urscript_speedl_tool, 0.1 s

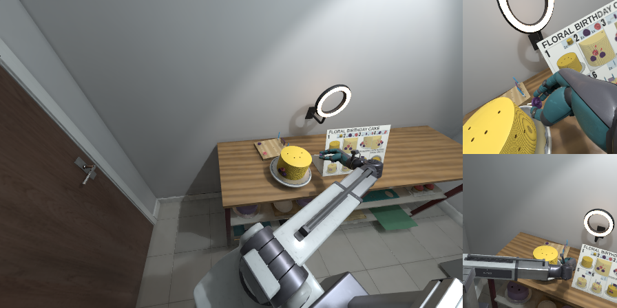R 514 626 612, -77 50 40, 50 8 86, 20, tips 14 29 122, 24 63 123, 6 65 123, -8 29 65, -17 31 57. Base. Camera 1655, 0 71 71, 100 0 0

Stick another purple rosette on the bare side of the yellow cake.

speedl(in_tool([-0.146, -0.164, 0.023, -0.11, 0.63, 0.34]), a=5)
rq_move(241)
set_thumb([0.012, 0.004, -0.001])
set_index([0.000, 0.000, 0.000])
set_middle([0.000, 0.000, 0.000])
set_ring([-0.002, 0.005, -0.010])
set_little([0.000, 0.000, 0.000])
set_base([0.000, 0.000, 0.00])
